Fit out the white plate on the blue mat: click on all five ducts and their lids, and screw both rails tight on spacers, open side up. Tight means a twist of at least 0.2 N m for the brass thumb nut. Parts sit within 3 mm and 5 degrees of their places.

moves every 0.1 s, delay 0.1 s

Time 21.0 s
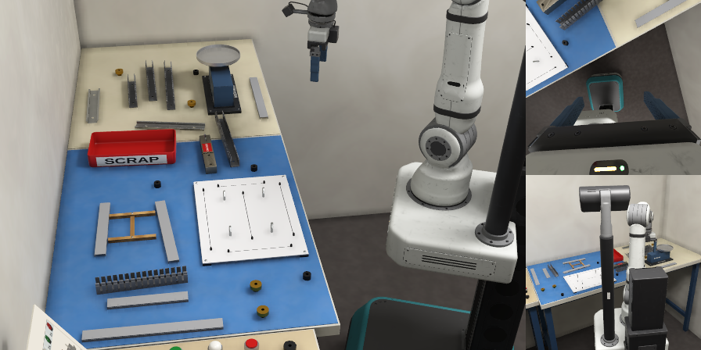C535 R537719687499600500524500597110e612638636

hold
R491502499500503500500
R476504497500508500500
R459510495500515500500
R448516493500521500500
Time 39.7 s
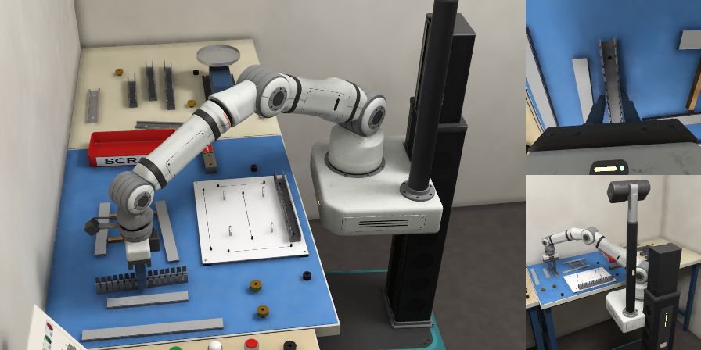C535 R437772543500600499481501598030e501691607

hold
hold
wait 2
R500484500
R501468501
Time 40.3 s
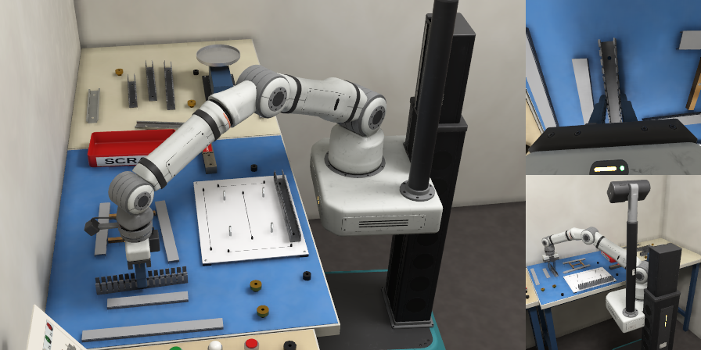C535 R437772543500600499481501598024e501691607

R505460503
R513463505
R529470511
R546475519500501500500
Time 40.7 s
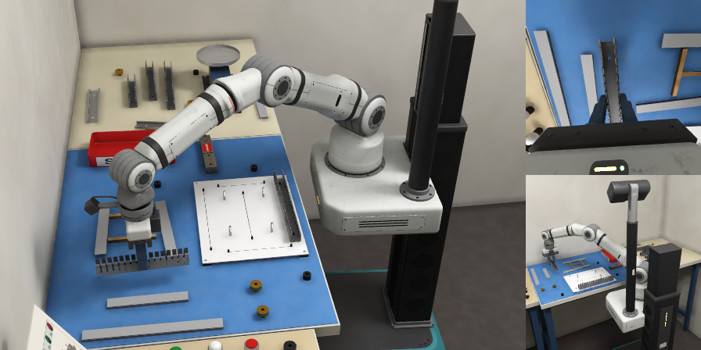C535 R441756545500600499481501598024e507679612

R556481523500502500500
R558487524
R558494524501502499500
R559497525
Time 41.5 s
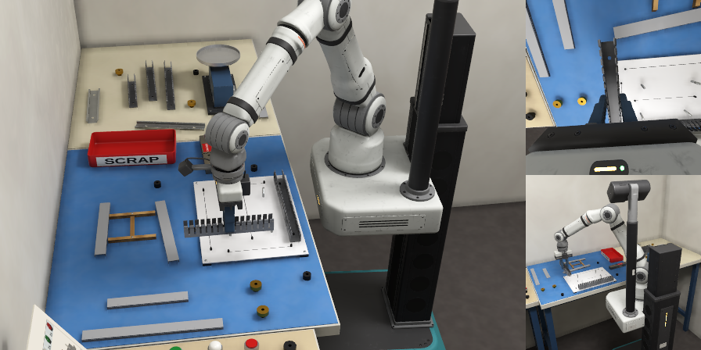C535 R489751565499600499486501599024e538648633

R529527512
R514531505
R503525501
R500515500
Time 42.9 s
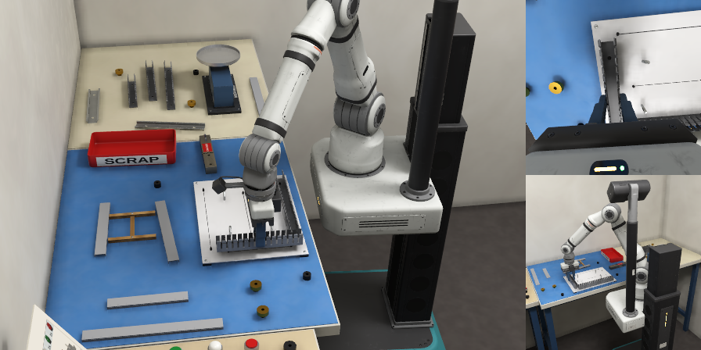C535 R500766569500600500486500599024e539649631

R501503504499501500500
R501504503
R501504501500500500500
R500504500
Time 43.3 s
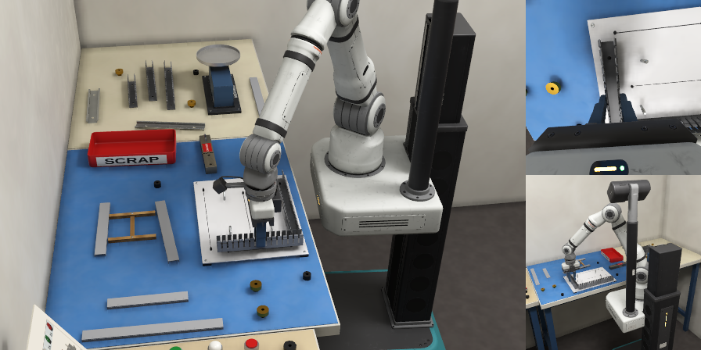C535 R500767570500600499487501599024e539649631

R500504500
R500505501
R500506500
R500508500
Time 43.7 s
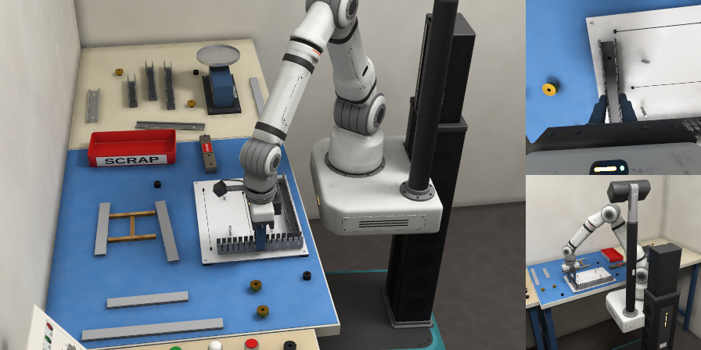C535 R500770571500600499487501599024e538650630

R500509500
R500512500
R500515500
R500515499
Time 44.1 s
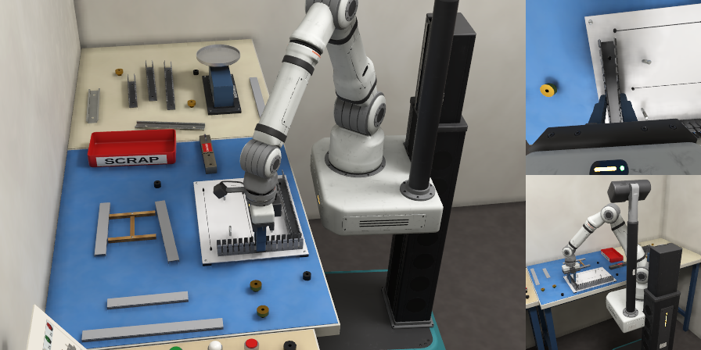C535 R500770571500600499487501599024e538650629

hold
hold
R500507499
R500500500
R500498500
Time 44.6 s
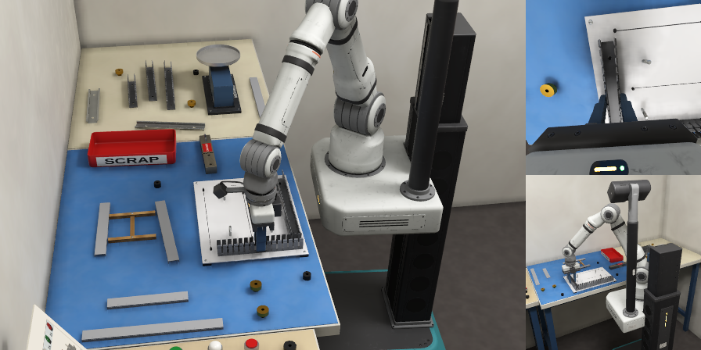C535 R500770571500600499487501599024e538650629

R500498500500500500510
hold
hold
hold
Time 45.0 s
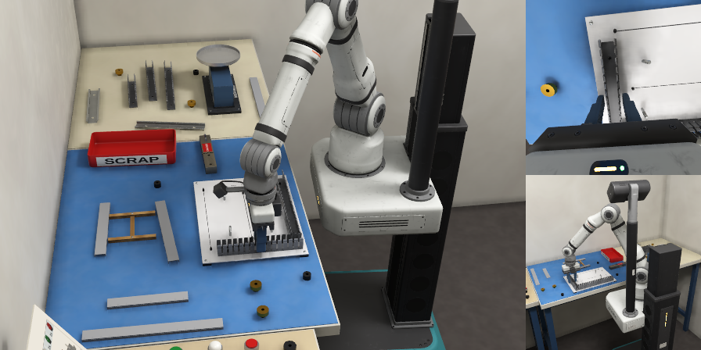C535 R500770571500600499487501599034e538650630

hold
hold
R500484500
R499469501
R496465510500502500500
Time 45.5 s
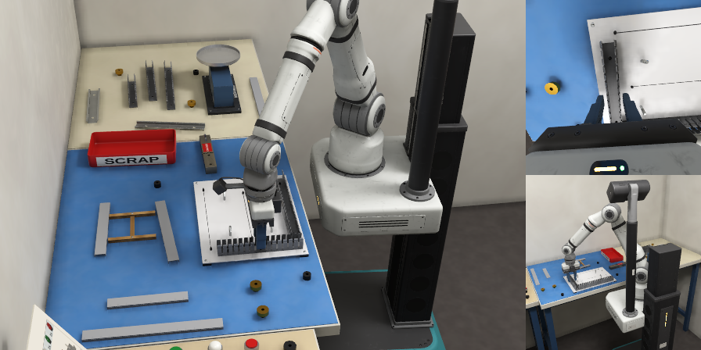C535 R500765570500600499487501599034e539649631

R490470522500505500507
R483476538500507500500
R478481552500509500500
R475486559500511500500
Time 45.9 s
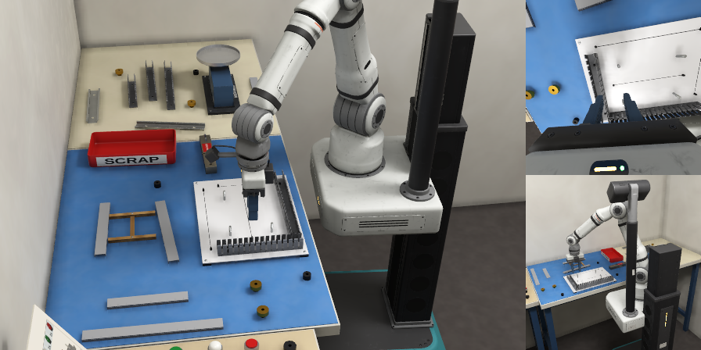C535 R493752586500600499496501600041e544643646

R474490560501511500500
R473493560501512500500
R473495560501513500500
R473496561501513500500
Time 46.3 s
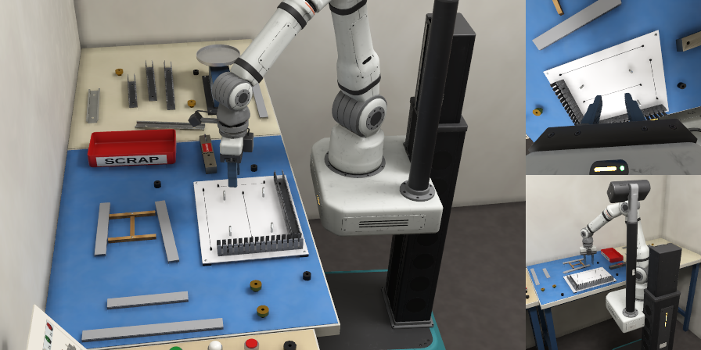C535 R483749608500600499512501599041e545641655

R474497561501514500500
R474497561500515500500
R473498561501515500500
R473499561501515500500
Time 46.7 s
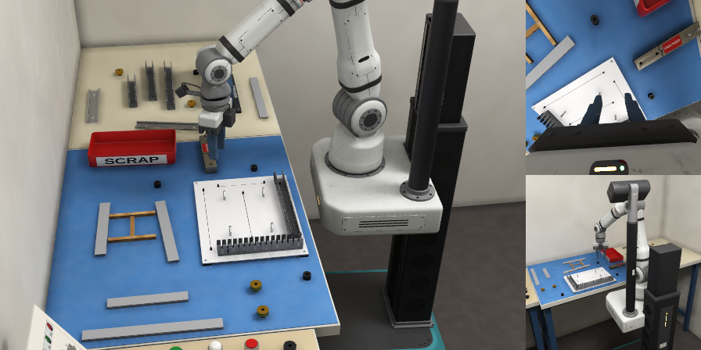C535 R472747634500600498532502595041e546640662

R472500561501515500500
R473500561501516501500
R473500561501516501500
R473502561501516500500
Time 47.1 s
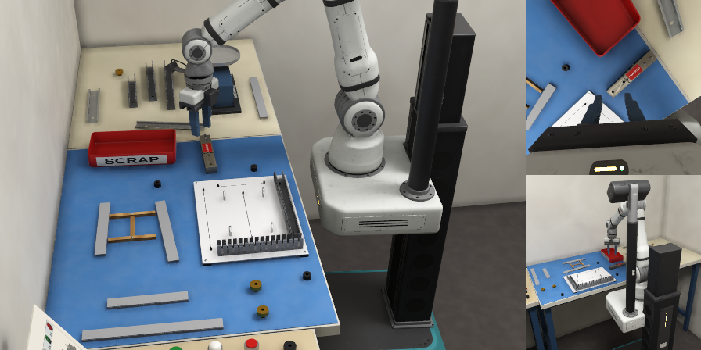C535 R460747660499600499553501585041e541641667

R472502561501516500500
R472503561501516500500
R473503561501515500500
R473504562501515500500
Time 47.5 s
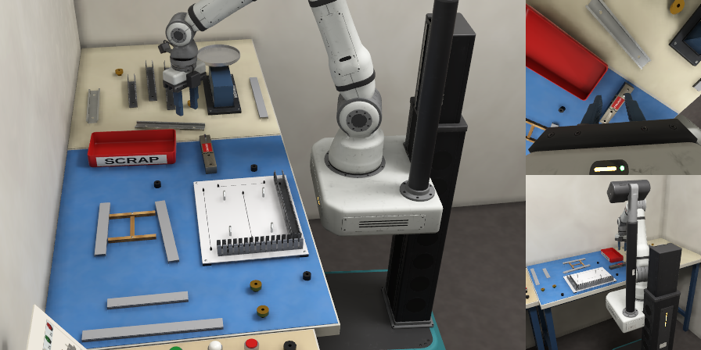C535 R449747685500600499571501570041e531644674

R472505561501515500500
R472506561501515501500
R472506561500515501500
R473507561500515500500
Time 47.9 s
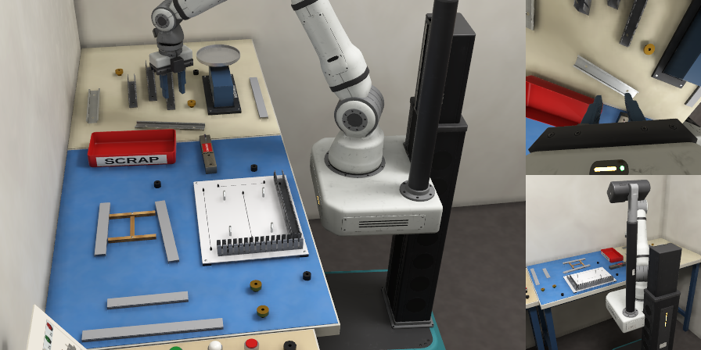C535 R435749714499600499586501551041e515652687

R473508561501514500500
R473509560501513500500
R473510560501512500500
R473513560501511501500
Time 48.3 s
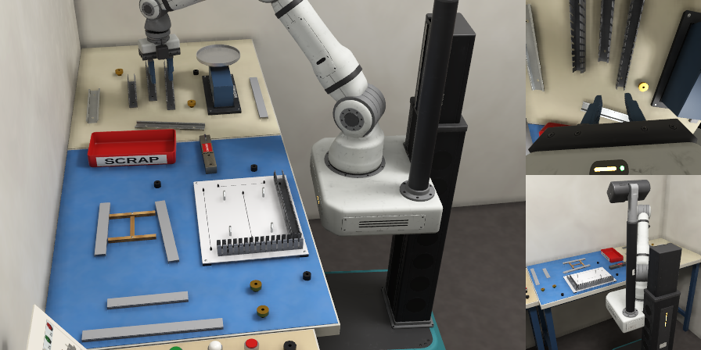C535 R424753740500600499594500533041e503665701

R473516558501511501500
R477519553500510500500
R480521544500508500500
R487520528501505501500
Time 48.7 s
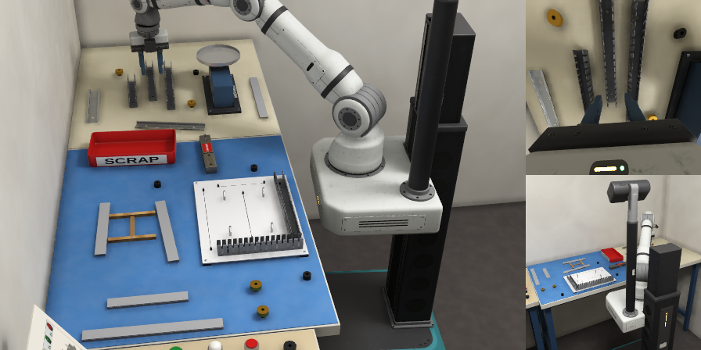C535 R415759761500600499598500520041e494680712

R494515513
R498508503
hold
hold
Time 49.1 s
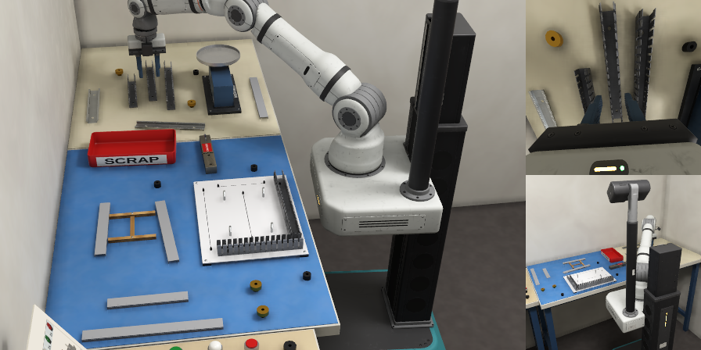C535 R412764766499600500598501517041e490690717

hold
R500500500
hold
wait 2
R500504507
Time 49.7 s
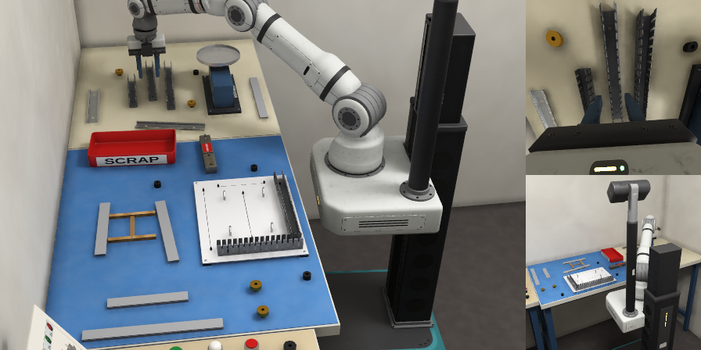C535 R412765766499600500598501517041e490690717

R500509513
R500514515
R501515511500500500489
R501513506
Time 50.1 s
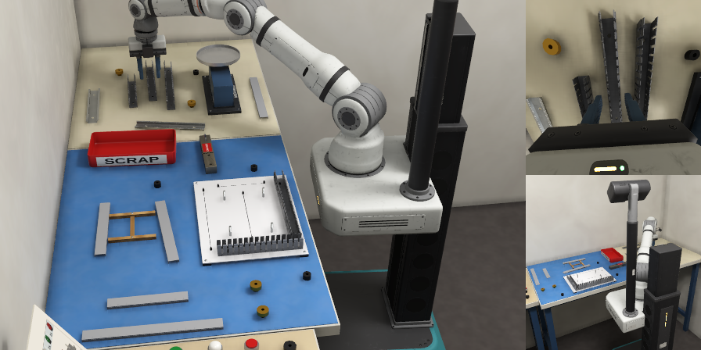C535 R412769771499600500598501517041e489695721

R500510503
R500505501
hold
hold
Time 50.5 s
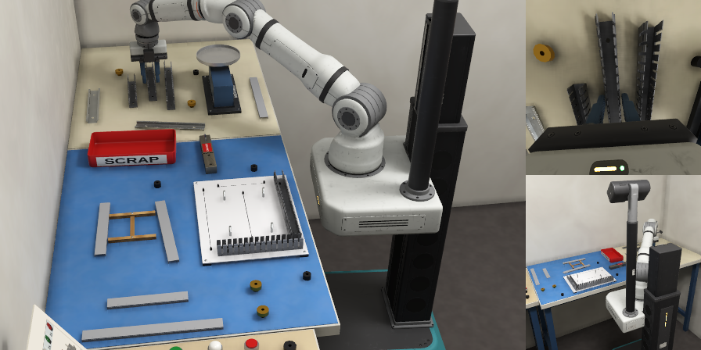C535 R412772772499600500598501518030e489697721

R500500500500500500470
hold
hold
hold
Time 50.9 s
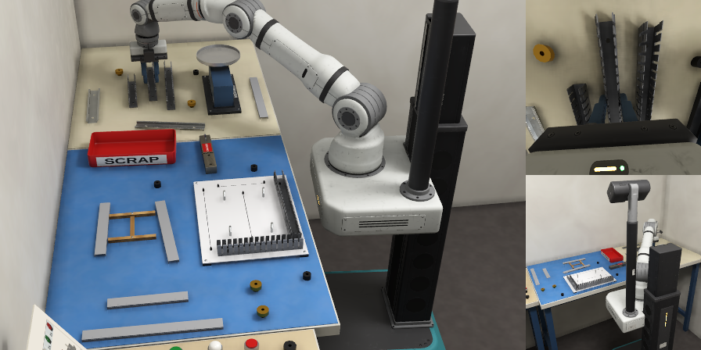C535 R412772772499600500598501518024e489697721

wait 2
R500483500
R500467499
R504459492
R508463483
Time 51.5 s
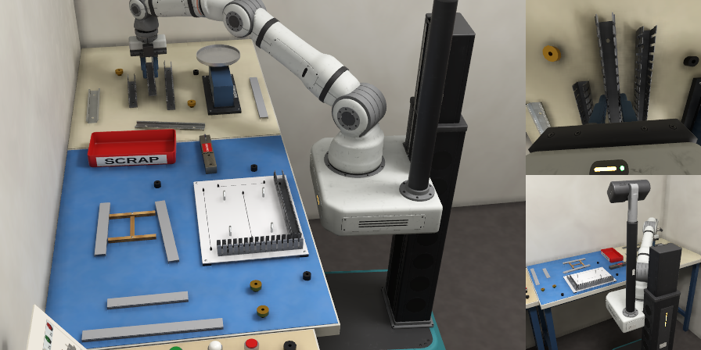C535 R412766772499600500598501518024e489695721

R515469466
R523476451
R527481442
R528485440500501499500
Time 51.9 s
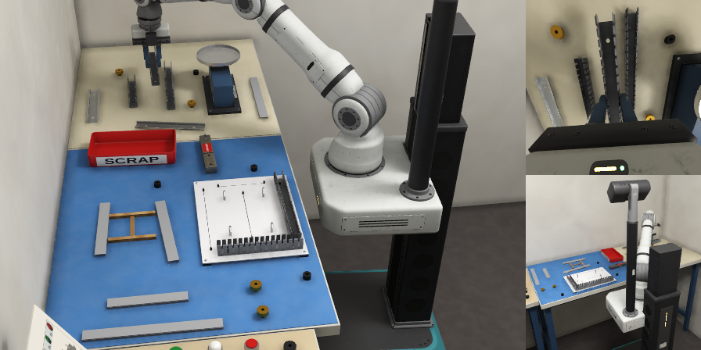C535 R420752755499600500598501518024e500670707

R528489440499501499500
R528491440
R528492440
R528493439
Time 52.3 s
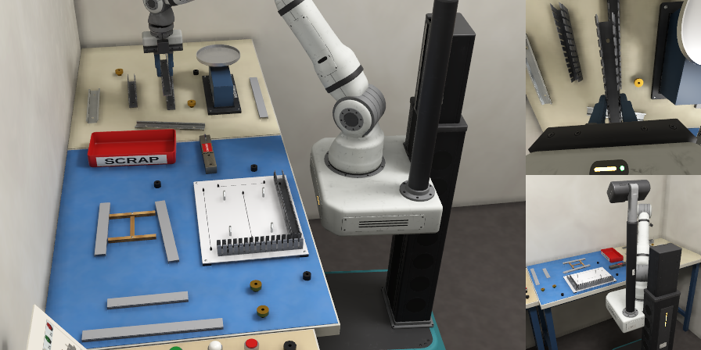C535 R432747730499600500599501517024e513654692

R528494439
R528495439
R527497439500501500500
R527497439
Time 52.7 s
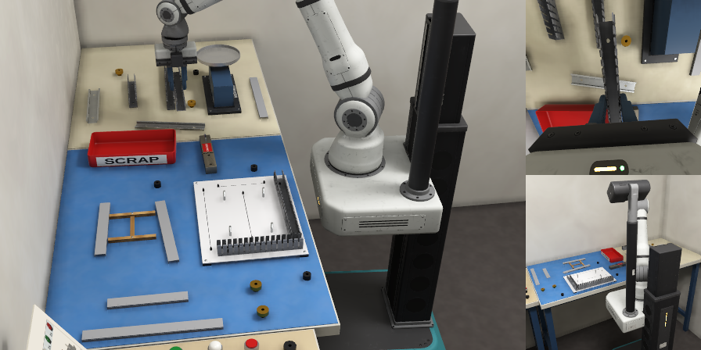C535 R443745707499600500599501517024e524647682

R527497439
R527498439
R527500439
R527500439499501499500
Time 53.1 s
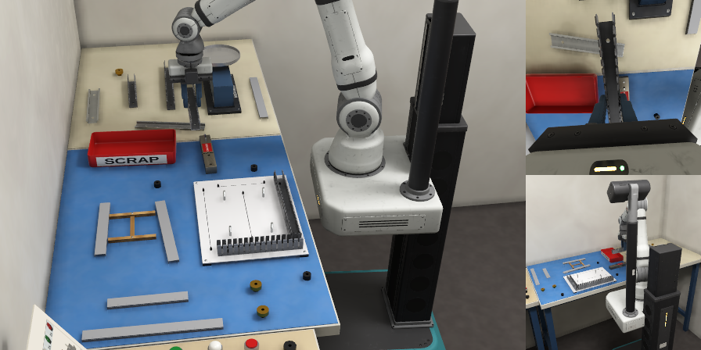C535 R455744681499600500599501516024e537642673

R527500439
R527501439
R527503439
R527504439
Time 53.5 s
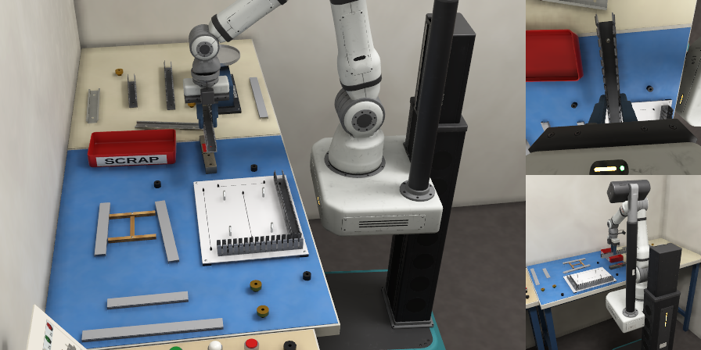C535 R469745652500600500599500515024e548639666

R527505439
R526506438499501500500
R526508438
R526511439
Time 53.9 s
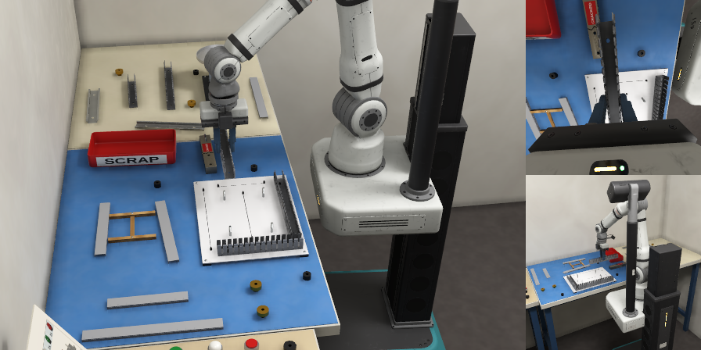C535 R479747629499600500599501514024e550639663

R524515443
R521520449
R514527464
R508532480
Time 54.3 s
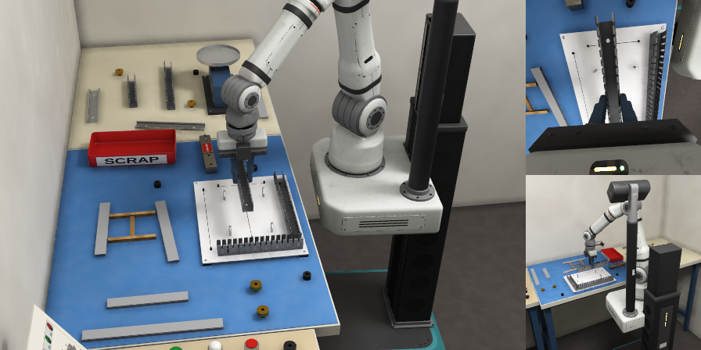C535 R490754606500600500599500514024e547640655

R502527493
R500517498
R500509500
R500504499
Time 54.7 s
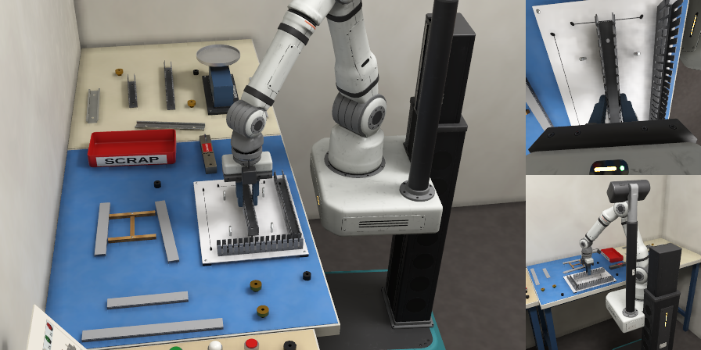C535 R493764601500600499599500514024e541643648

R499502499
R499501500
hold
hold
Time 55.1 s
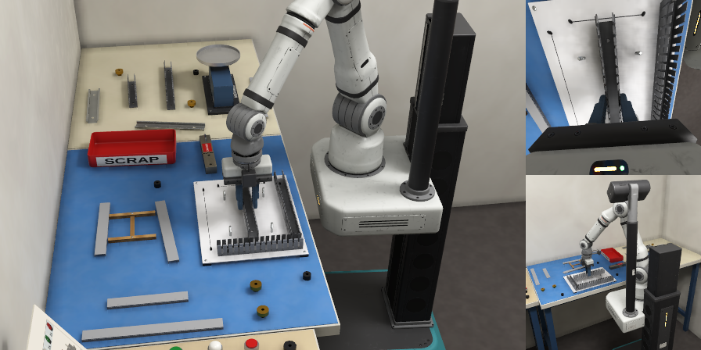C535 R492766601500600499599500514024e541643648

hold
R500500500
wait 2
R501502498
R501504497
R500504497
R500503499
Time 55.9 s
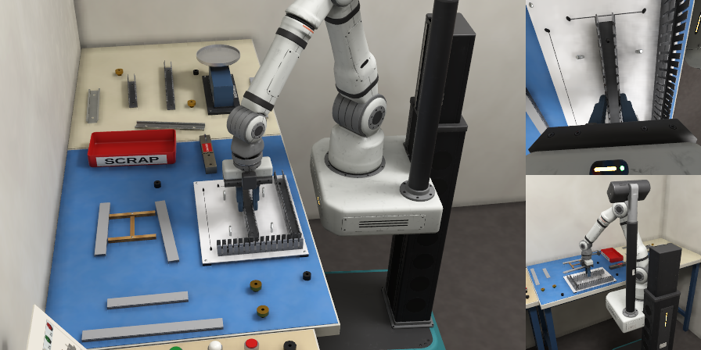C535 R493767600500600499599500514024e540643647

R500503500
R500504500
R500505500
R500506500
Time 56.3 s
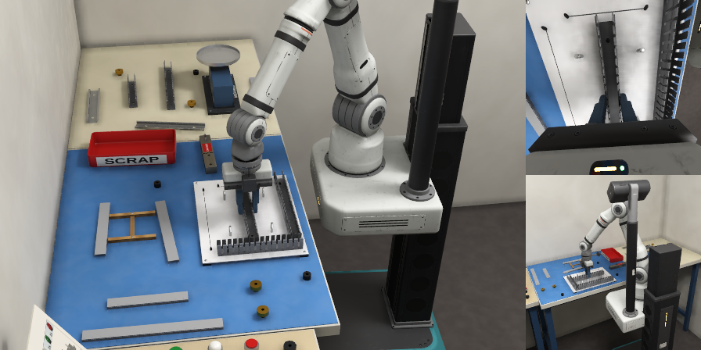C535 R492769600500600499599500514024e539644646

R500507500
R500509500
R500512500
R500514500
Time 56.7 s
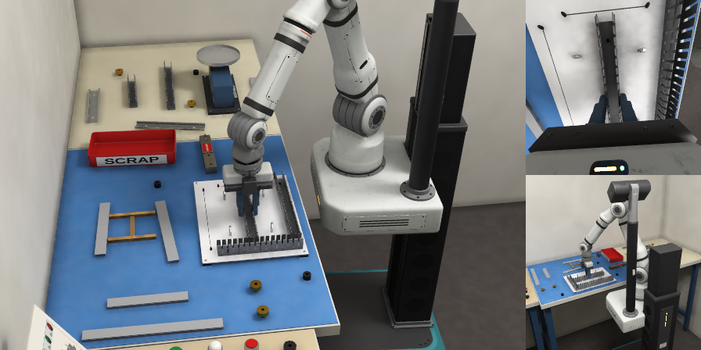C535 R493770600500600499599501514024e538644644

R500515500
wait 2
R500507500
R500500500
R500499500
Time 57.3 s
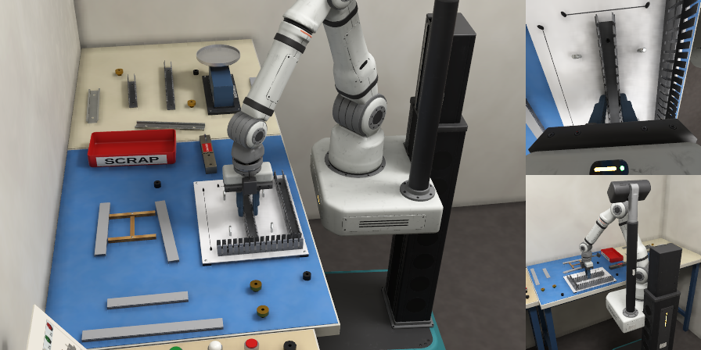C535 R493770600500600499599500514024e538644645

R500498500500500500510
hold
hold
R500499500
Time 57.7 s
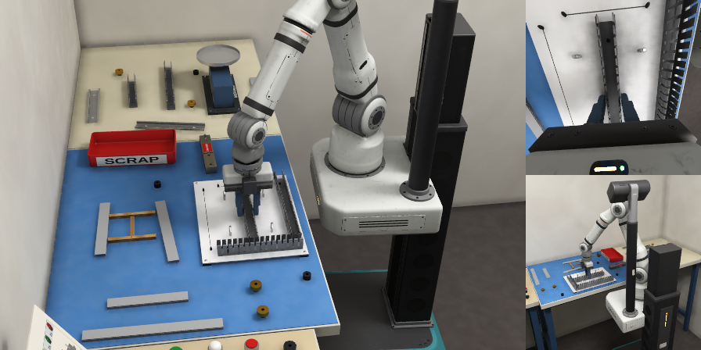C535 R493770600500600499599501514033e538644645

hold
hold
hold
R500484500
R499468502
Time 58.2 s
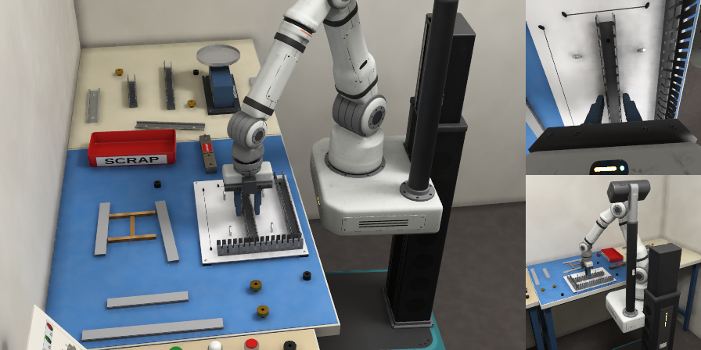C535 R493770600500600499599500514034e538644645

R494463511
R487468521500500500507
R477475535
R471481548
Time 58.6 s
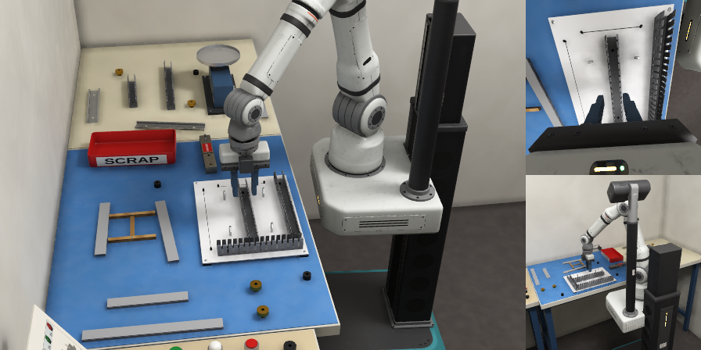C535 R490756604500600499599501514034e545641653

R467486555
R466490556501499500500
R465493557
R465495557
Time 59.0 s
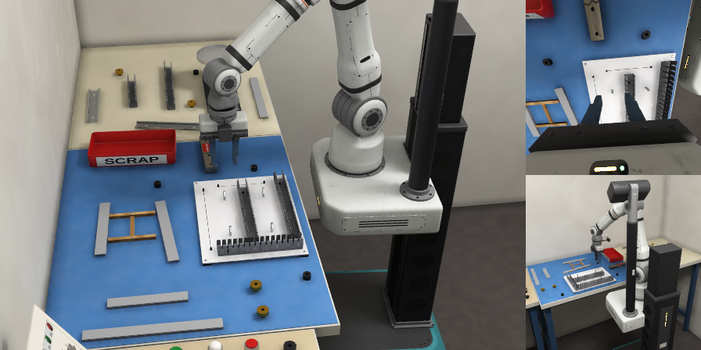C535 R476749626500600499599501514041e546640661

R465497557
R465498557
R465499557501499500500
R465500557
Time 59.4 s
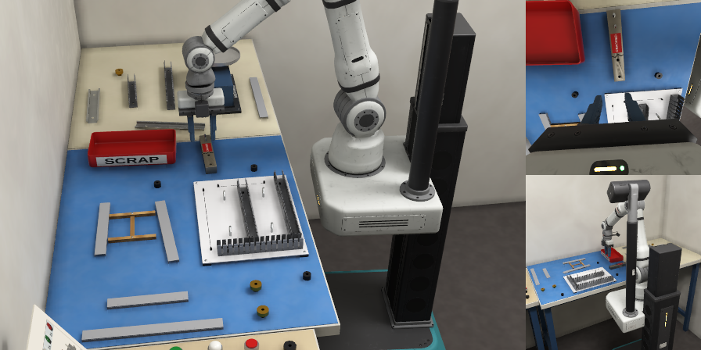C535 R461747650500600499599500515041e539641665

R465501557
R464502557
R464503557
R465503557500499501500
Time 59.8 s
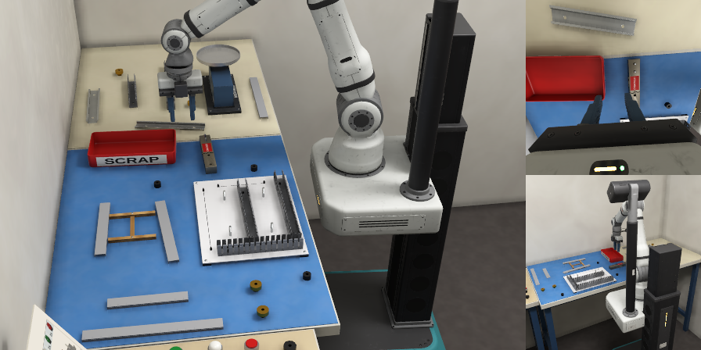C535 R444747677500600499599500515041e524646673

R465504557
R465506557
R464507557
R465508556501499500500
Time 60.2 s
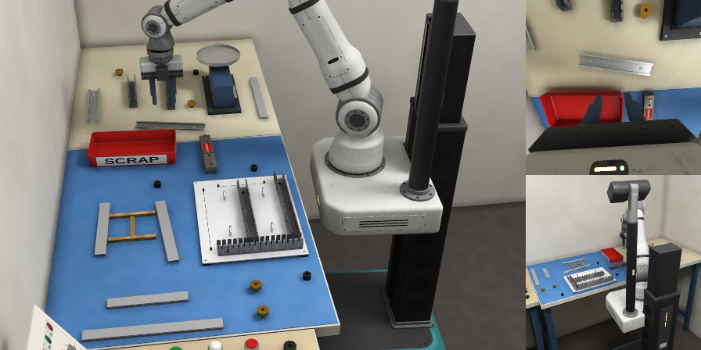C535 R429749701499600499599501516041e510654684

R465509556
R465511556
R465514556
R467516554
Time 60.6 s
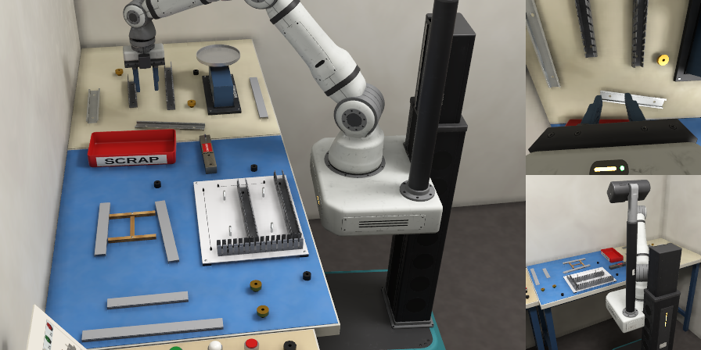C535 R414753725500600499598501517041e496670697

R470520548
R475522540
R483520526
R491516513
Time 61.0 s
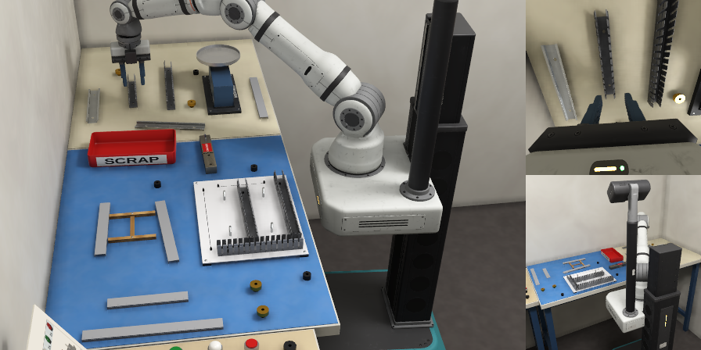C535 R403760743500600499598501517041e487685706

R497509503
hold
hold
hold
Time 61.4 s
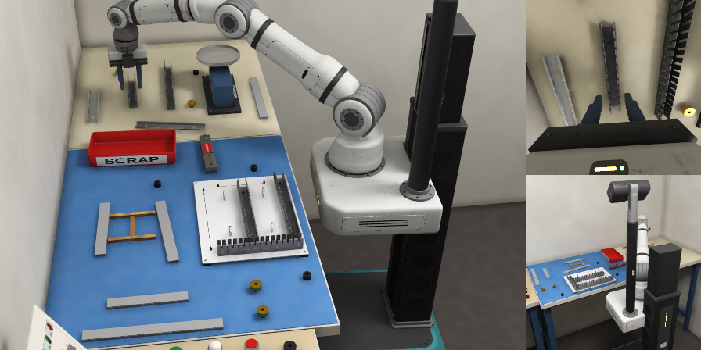C535 R401764746499600499598501517041e484690708

hold
R499504504
R499509507
R500514508
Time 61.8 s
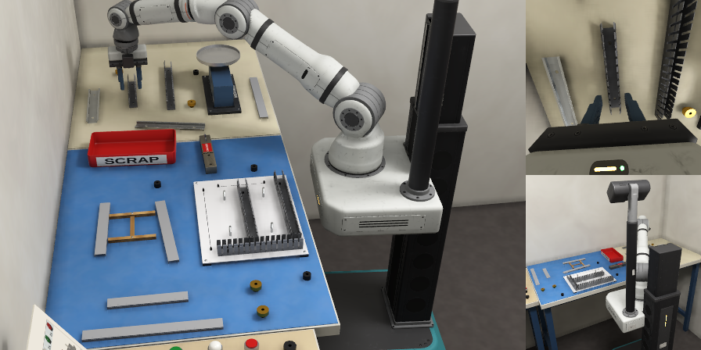C535 R401765747499600500598501517041e484691708

R500515506500500500489
R500513504
R500510502
R501505500
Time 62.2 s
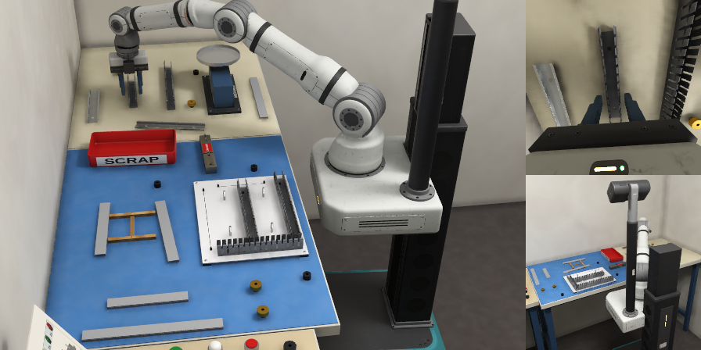C535 R401771750499600499598501517036e483694710

hold
hold
R500500500500500500470
hold
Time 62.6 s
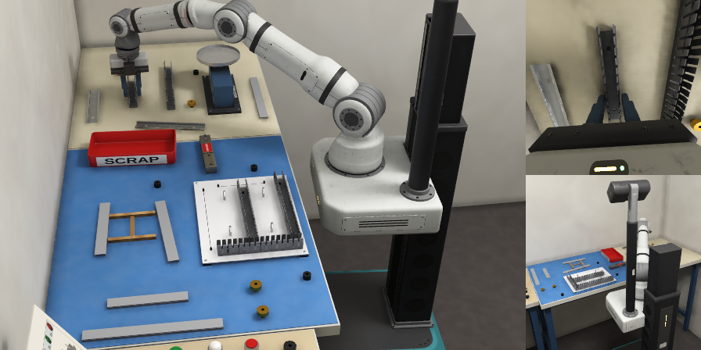C535 R401772750499600500598501517026e483695710

hold
hold
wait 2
R500483500
R501466499
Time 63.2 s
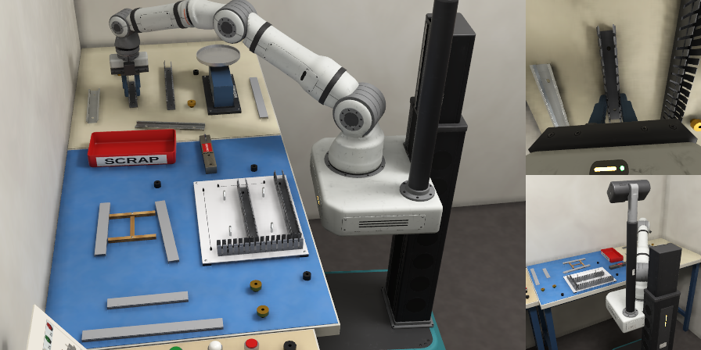C535 R401772750499600499598501517024e483695710

R506458493500498500500
R512462485500494500500
R523468470500490500500
R534474457500486500500
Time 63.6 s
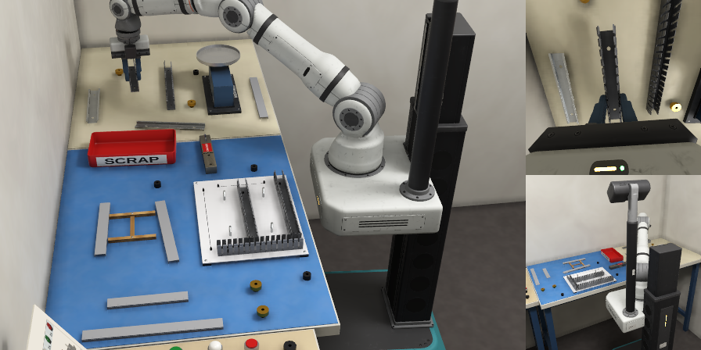C535 R406754743499600500597501525024e490680705

R540479450500483500500
R542485449500482499500
R542489448500481499500
R542491447500480500500
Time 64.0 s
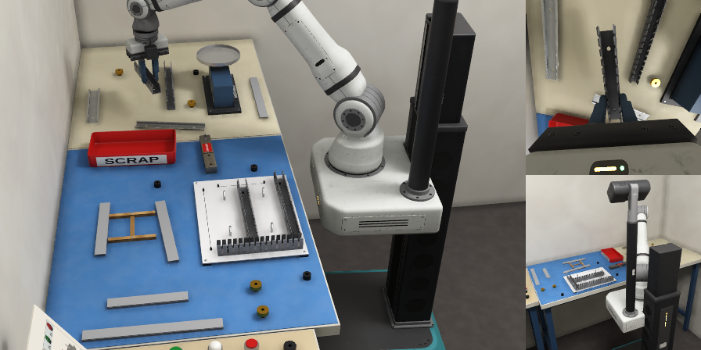C535 R421748724499600500589501546024e503663694

R542492447499479500500
R541494448499478499500
R541496448500477499500
R541497447500477499500
